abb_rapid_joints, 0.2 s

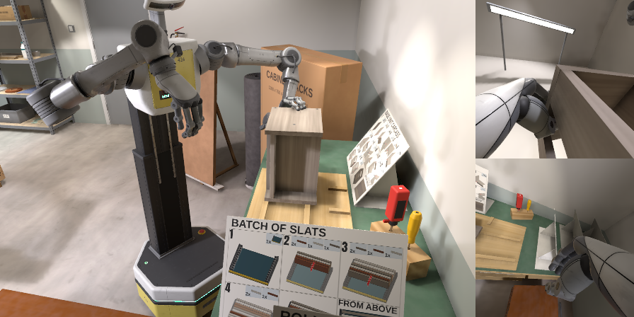R joints 67 65 -35 108 78 -95 43, 654 -290 1186, -17 0 -98, 97 17 -17, 24, tips 15 30 134, 24 70 136, 7 71 135, -12 72 131. L joints 49 77 -104 110 -86 -98 151, 539 320 1046, 98 -19 0, 0 0 -100, 9, tips 17 -40 134, 25 -65 135, 6 -66 134, -12 -66 132. Torso joints 862. Base. Camera 1364 -731 1509, -67 58 -45, 67 75 -3
T_ROB_R: MoveAbsJ [67.3,65.1,-35.4,108.3,78.2,-95.0,43.3], vmax, fine, tool0;
T_ROB_R: g_MoveTo 23.8;
T_ROB_R: Set_thumb [15.2,30.4,134.4];
T_ROB_R: Set_index [24.5,70.2,135.8];
T_ROB_R: Set_middle [6.6,70.7,135.1];
T_ROB_R: Set_ring [-11.7,71.5,131.3];
T_ROB_L: MoveAbsJ [48.7,76.7,-104.1,109.5,-85.7,-98.3,150.9], vmax, fine, tool0;
T_ROB_L: g_MoveTo 9.3;
T_ROB_L: Set_thumb [16.8,-39.7,133.7];
T_ROB_L: Set_index [24.7,-64.9,135.0];
T_ROB_L: Set_middle [5.9,-65.5,134.4];
T_ROB_L: Set_ring [-11.6,-65.5,131.6];
Set_torso [862.3];
Set_base [0.0,0.0,0.0];

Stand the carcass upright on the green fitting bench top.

T_ROB_R: MoveAbsJ [67.2,65.2,-35.3,108.3,78.3,-95.0,43.2], vmax, fine, tool0;
T_ROB_R: g_MoveTo 23.7;
T_ROB_R: Set_thumb [15.6,30.4,134.4];
T_ROB_R: Set_index [24.5,70.3,135.8];
T_ROB_R: Set_middle [6.6,70.4,135.3];
T_ROB_R: Set_ring [-11.6,71.4,131.2];
T_ROB_L: MoveAbsJ [51.0,78.3,-104.0,112.9,-84.0,-93.8,147.5], vmax, fine, tool0;
T_ROB_L: g_MoveTo 0.0;
T_ROB_L: Set_thumb [23.6,-86.0,103.6];
T_ROB_L: Set_index [20.5,-35.1,120.1];
T_ROB_L: Set_middle [5.4,-51.1,127.8];
T_ROB_L: Set_ring [-11.2,-57.4,128.6];
Set_base [0.1,0.0,0.0];
